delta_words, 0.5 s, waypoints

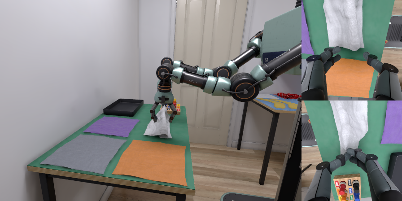R 79 256 962, -6 99 -8, -98 -4 20, 0, tips 0 -12 143, 12 -4 145, -12 1 143. L 66 285 764, 0 99 13, 98 3 -19, 55, tips 0 37 145, 12 -35 147, -12 -35 147. Base. Camera 386, 0 24 97, 100 -2 0

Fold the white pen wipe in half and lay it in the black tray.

R right 0t500517492i500485492m500489494 L right 14 down 32 away 5 tipaway 2 tipright 1 close 2t500499501i500501499m500500500
